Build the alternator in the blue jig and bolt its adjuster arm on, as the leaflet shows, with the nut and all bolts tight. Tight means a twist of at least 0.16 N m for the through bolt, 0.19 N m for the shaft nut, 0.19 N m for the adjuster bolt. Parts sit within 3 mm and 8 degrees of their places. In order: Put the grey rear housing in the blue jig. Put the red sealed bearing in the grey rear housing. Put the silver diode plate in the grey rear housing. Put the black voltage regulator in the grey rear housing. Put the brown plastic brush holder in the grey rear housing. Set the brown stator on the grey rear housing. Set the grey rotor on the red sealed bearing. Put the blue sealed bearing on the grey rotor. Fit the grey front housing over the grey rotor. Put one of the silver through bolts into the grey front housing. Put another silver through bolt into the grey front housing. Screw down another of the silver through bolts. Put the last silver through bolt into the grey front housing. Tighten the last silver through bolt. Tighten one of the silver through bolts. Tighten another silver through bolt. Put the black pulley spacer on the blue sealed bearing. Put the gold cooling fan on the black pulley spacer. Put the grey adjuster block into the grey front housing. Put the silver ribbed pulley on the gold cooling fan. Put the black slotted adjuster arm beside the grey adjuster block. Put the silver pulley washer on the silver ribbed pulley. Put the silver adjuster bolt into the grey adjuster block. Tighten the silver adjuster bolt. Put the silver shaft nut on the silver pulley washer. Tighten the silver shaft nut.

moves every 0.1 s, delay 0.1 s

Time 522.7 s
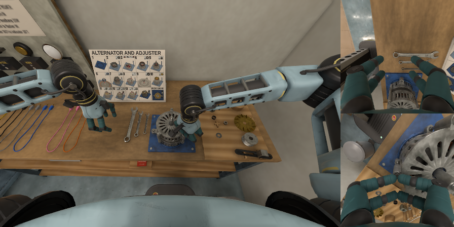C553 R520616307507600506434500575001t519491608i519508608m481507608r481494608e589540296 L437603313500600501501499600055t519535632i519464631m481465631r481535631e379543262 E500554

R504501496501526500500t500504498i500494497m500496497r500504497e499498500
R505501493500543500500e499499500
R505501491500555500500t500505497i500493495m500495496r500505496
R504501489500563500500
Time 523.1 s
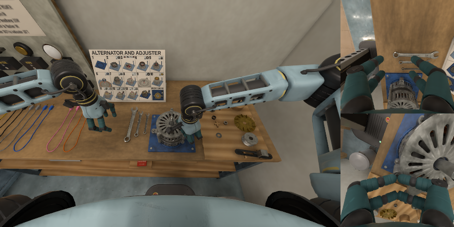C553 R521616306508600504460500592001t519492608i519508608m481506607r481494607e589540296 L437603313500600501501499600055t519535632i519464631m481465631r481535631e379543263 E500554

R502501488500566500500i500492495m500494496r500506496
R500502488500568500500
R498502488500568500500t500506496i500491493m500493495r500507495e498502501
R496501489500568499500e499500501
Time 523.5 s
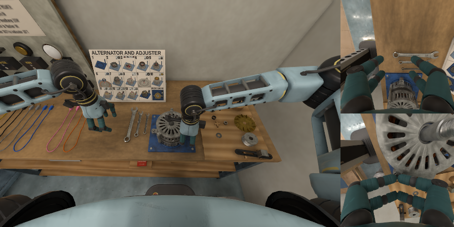C553 R521616302508600498533500595000t519492608i519508608m481506607r481494607e590541296 L437603313500600501501499600055t519535632i519464631m481465631r481535631e379543262 E500554

R494501490499568500500t500507495i500489492m500492494r500508494e497501501
R492501491499568500500e500500500
R491501493500568500500i500488491m500491493r500509493
R490501495500568500500
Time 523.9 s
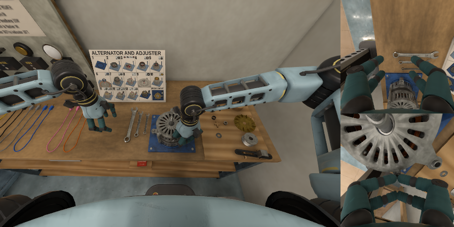C553 R518616300504600493589500545000t519492608i519508608m481505607r481495607e589541296 L437603313500600501501499600055t519535632i519464631m481465631r481535631e379543262 E500554

R489501497500568500500t500508494i500487490m500490492r500510492
R489501499499568500500
R490501501499567500500t500509493i500486489r500511491
R492501503500559500500m500489491
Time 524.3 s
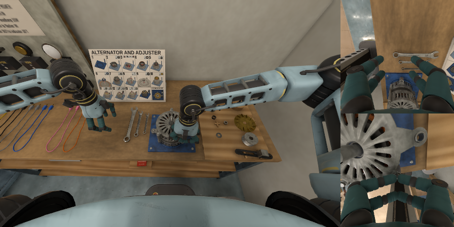C553 R514616299498600492596500471000t519492608i519508608m481505607r481495607e589541296 L436602313500600501501499600055t519535632i519464631m481465631r481535631e379543262 E500554

R494501503500549500500
R496501502500532501500t500510492i500485487m500488490r500512489
hold
Rt500511491i500484486m500487489r500513488
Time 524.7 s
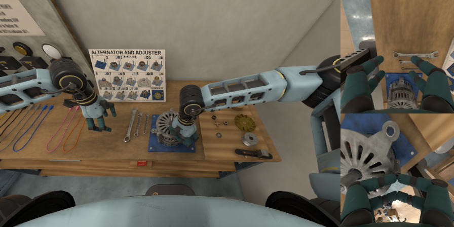C553 R512616301494600494569500428000t519492608i519508608m481505607r481495607e589541296 L436602313500600501501499600055t519535632i519464631m481465631r481535631e379543262 E500554

hold
R500501499500501500500i500483485m500486488r500514488
hold
Rt500512490i500482484m500486487r500515486
Rt500506495i500490493m500492494r500508494
Rt500500499i500501500m500501500r500499500
Rt500498500i500502500m500502500r500498500
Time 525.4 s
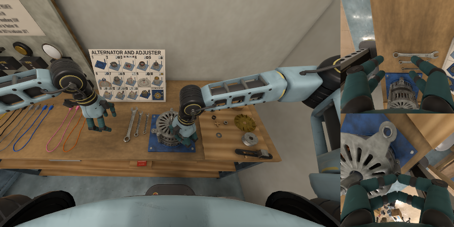C553 R512616301494600495567500425000t519492608i519508608m481505607r481495607e589541296 L436602313500600501501499600055t519535632i519464631m481465631r481535631e379543262 E500554

Rt500495500i500505500m500504500r500496500
hold
Rt500497500
Rt500499500m500504500r500497500
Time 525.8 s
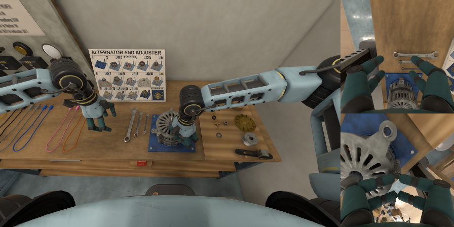C553 R512616301494600494567500425007t519488608i519512608m481508607r481491607e589541296 L437602313500600501501499600055t519535632i519464631m481465631r481535631e379543262 E500554

Rt500500501i500501501m500504501r500496501
R502499498500494500500e500497500
R502499497500484500500m500502502
R504498495500468500500
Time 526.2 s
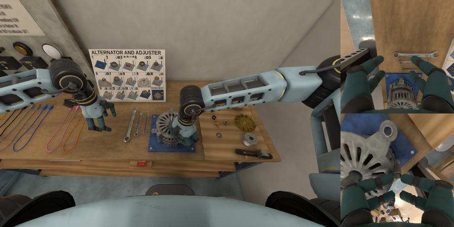C553 R512616301494600494569500428010t519487609i519513609m481512608r481488608e589541296 L437602313500600501501499600055t519535632i519464631m481465631r481535631e379543262 E500554

R507499493500450500500m500501501r500499501
R510499494500436500500
R513499496500429500500e502500499
R514499498500426500500e501498499
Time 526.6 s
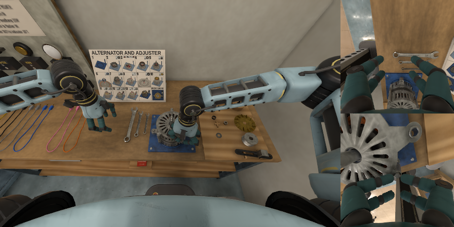C553 R515616299498600492597500476010t519487609i519514609m481513609r481487609e589541296 L437603313500600501501499600055t519535632i519464631m481465631r481535631e379543262 E500554

R513499501500426500500e499499500
R512500504500425500500e500499500
R511501506500425500500e500499500
R509501507500432499500
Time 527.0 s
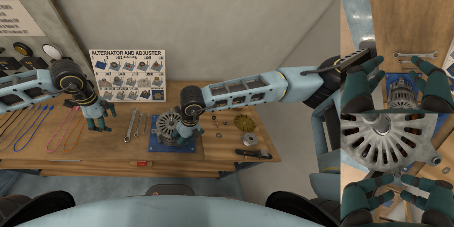C553 R519616300505600493582500557010t519487609i519514609m481513609r481487609e590541296 L437603313500600501501499600055t519535632i519464631m481465631r481535631e379543262 E500554

R506500507500445499500
R503500505500462500500
R501500503500479500500
R501500500
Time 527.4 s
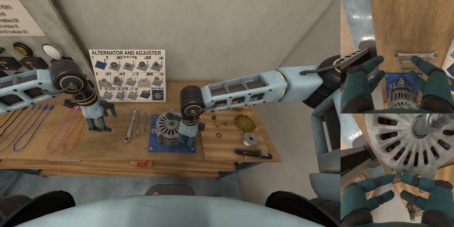C553 R521616302508600497536500593010t519487609i519514609m481513609r481487609e589541296 L437603313500600501501499600055t519535632i519464631m481465631r481535631e379543262 E500554

R501500499
hold
hold
R501500499500498500500t500505500i500495500m500495500r500505500
R501500500500497500500
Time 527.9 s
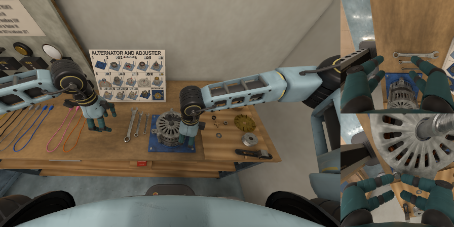C553 R521617302509600497531500595009t519488609i519513609m481513609r481487609e589541296 L437603313500600501501499600055t519535632i519464631m481465631r481535631e379543262 E500554

Rt500505500i500495500m500495500r500505500
Rt500500499i500499500m500495500r500505500
Rt500499500i500501500m500495500r500505500
Rt500503498i500495497m500497497r500503497
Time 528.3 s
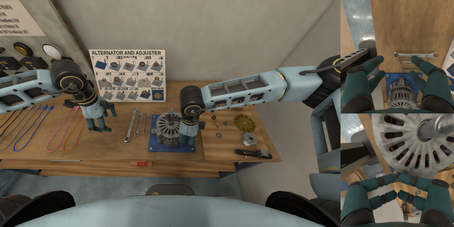C553 R521616303509600498529500596003t519490609i519510609m481507609r481492609e589541296 L437603313500600501501499600055t519535632i519464631m481465631r481535631e379543262 E500554

hold
Rt500504498m500498497r500502497
hold
Rm500497498r500503498
R501501499500503500500t500504498i500495497
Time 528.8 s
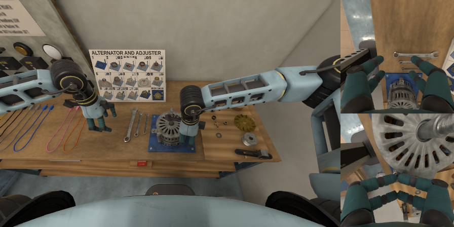C553 R521616303508600498529500596001t519492608i519508608m481506608r481494608e589541296 L437603313500600501501499600055t519535632i519464631m481465631r481535631e379543262 E500554

R501501498500506500500m500496498r500504498
R500501497500512500500
R500501497500516500500t500505497i500493496m500495497r500505497
R500501497500516500500
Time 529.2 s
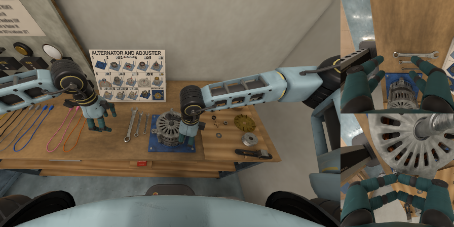C553 R521616302508600497537500593001t519492609i519509608m481506608r481494608e589541296 L437603313500600501501499600055t519535632i519464631m481465631r481535631e379543262 E500554

R500501497500513500500t500506496i500492494m500494495r500506495
R500501498500508500500
Ri500491494m500493495r500507495
R501501499
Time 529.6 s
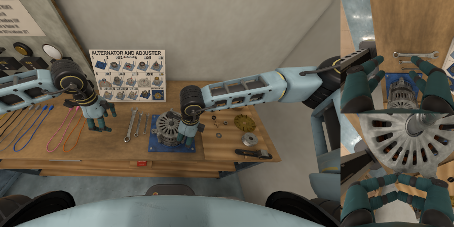C553 R520616302507600496549500587001t519492608i519509608m481506607r481494607e589541296 L437603313500600501501499600055t519535632i519464631m481465631r481535631e379543262 E500554

Rt500507495i500490492m500492494r500508494
hold
Rt500508494i500489491m500491493r500509493
R501501499500502500500
R501501498500504500500t500509494i500487490m500490492r500510492
R500501498500508500500
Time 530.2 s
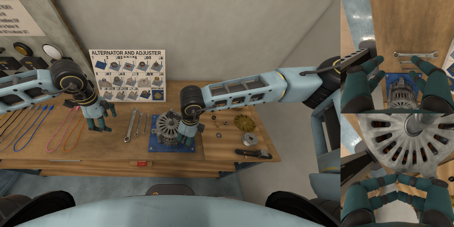C553 R520616302507600496550500587001t519492608i519509608m481505607r481495607e590541296 L437603313500600501501499600055t519535632i519464631m481465631r481535631e379543262 E500554

R500501497500513500500
R500501497500514500500t500510493i500486489m500489491r500511491
R500501497500513500500
R500501498500509500500t500510492i500485487m500488489r500512489
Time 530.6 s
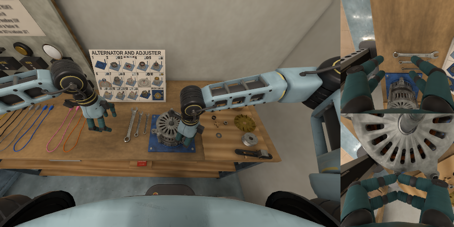C553 R520616301507600495560500580000t519492609i519509608m481505607r481495607e590541296 L437603313500600501501499600055t519535632i519464631m481465631r481535631e379543262 E500554

hold
Rt500511491i500484486m500487488r500513488
hold
Ri500483485m500486488r500514488
Rt500512490i500482484m500486487r500514487
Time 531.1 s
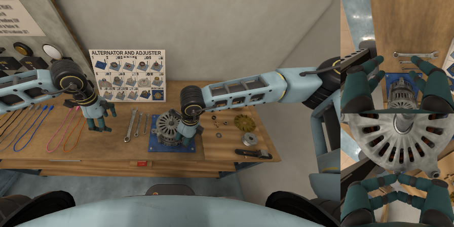C553 R520616301506600495565500576000t519492609i519509608m481505607r481495607e590542296 L437603313500600501501499600055t519535632i519464631m481465631r481535631e379543262 E500554

R501501499499501500500
R501501499499504500500t500513489i500482483m500485486r500515486
R500501498500507500500
R500501498500512500500i500481482m500484485r500516485
R499501497500517500500
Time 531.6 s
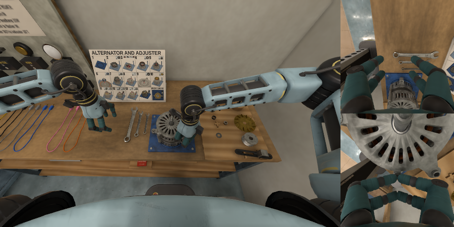C553 R520616301506600494568500573000t519492609i519509608m481505607r481495607e590542296 L437603313500600501501499600055t519535632i519464631m481465631r481535631e379543262 E500554

R499501497500520500500t500514488i500480481m500484484r500516484e499498500
R498501497500521500500
R499501497500518500500t500514487i500479479m500483483r500517483
R499501498500514500500
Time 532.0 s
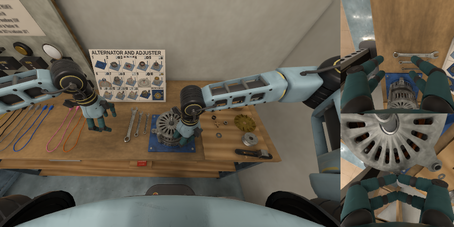C553 R519616300505600493582500557000t519492609i519509608m481505607r481495607e590541296 L437602313500600501501499600055t519535632i519464631m481465631r481535631e379543262 E500554

hold
hold
hold
hold
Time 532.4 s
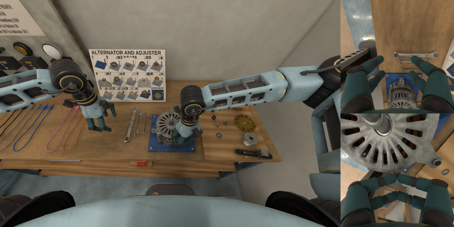C553 R518616300504600493587500550000t519492609i519508608m481505607r481495607e590541296 L437602313500600501501499600055t519535632i519464631m481465631r481535631e379543262 E500554

R500501499500504500500
R500501498500507500500
R499501498499513500500
R498501498499517500500
R498501498500520500500
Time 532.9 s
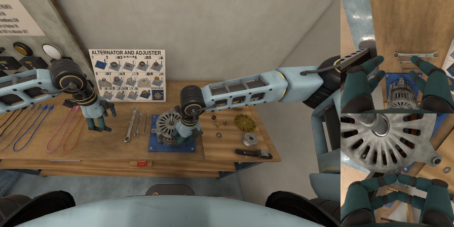C553 R518616300504600493590500544000t519492609i519508608m481505607r481495607e590541296 L437602313500600501501499600055t519535632i519464631m481465631r481535631e379543262 E500554

R498501498500521500500
R498501498500518500500
R499501498500514500500
R499501499500509500500
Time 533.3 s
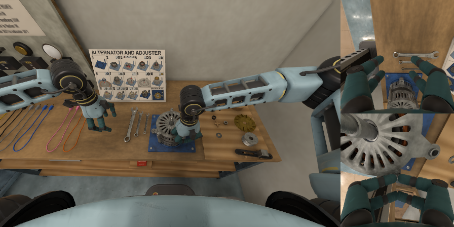C553 R517616299502600492597500524000t519492609i519508608m481505607r481495607e590541296 L437602313500600501501499600055t519535632i519464631m481465631r481535631e379543262 E500554

R500501499
hold
hold
hold
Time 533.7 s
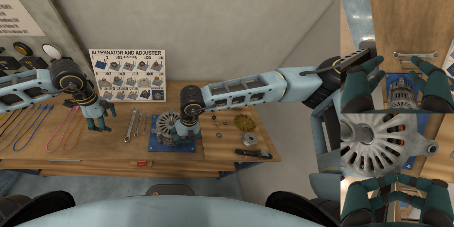C553 R517616299501600492599500516000t519492609i519508608m481505607r481495607e589541296 L437602313500600501501499600055t519535632i519464631m481465631r481535631e379543262 E500554

R500501499500503500500
R500501499500506500500
R499501499500510500500
R499501499499514500500
R499501499499514500500
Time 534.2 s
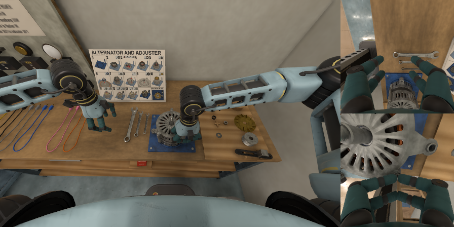C553 R517616299501600492599500511000t519492609i519508608m481505607r481495607e589541296 L437602313500600501501499600055t519535632i519464631m481465631r481535631e379543262 E500554

R499501499500512500500
hold
hold
hold
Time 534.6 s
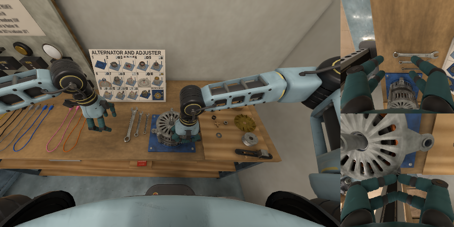C553 R516616299500600492600500498000t519492609i519508608m481505607r481495607e590541296 L437602313500600501501499600055t519535632i519464631m481465631r481535631e379543262 E500554

hold
R500501499499503500500
R500501499499506500500
R499501499500511500500
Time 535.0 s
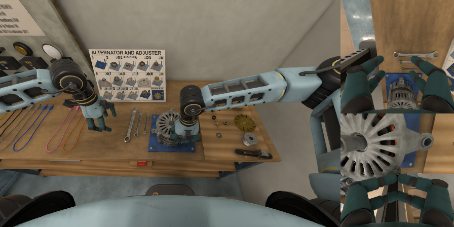C553 R516616299500600492600500496000t519492609i519508608m481505607r481495607e589541296 L437602313500600501501499600055t519535632i519464631m481465631r481535631e379543262 E500554

R499501499500514500500
R499501499500514500500
R499501499500512501500
Re499498500
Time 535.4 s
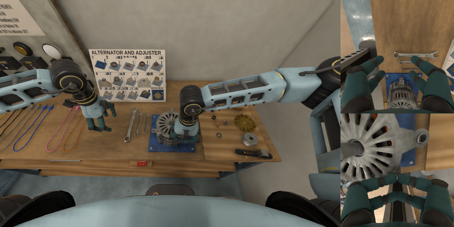C553 R515616299499600492599500483000t519492609i519508608m481505607r481495607e589542296 L437602313500600501501499600055t519535632i519464631m481465631r481535631e379543262 E500554

hold
hold
hold
hold
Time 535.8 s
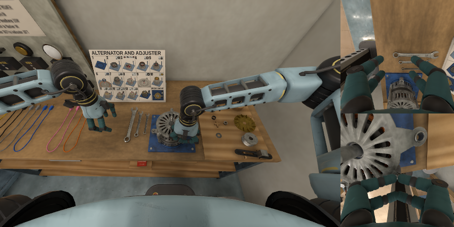C553 R515617299498600492598500478000t519492609i519508608m481505607r481495607e589541296 L437603313500600501501499600055t519535632i519464631m481465631r481535631e379543262 E500554

R500501499499503500500
R500501499499506500500
R499501499500511500500
R499501500500514500500
R499501500500514500500
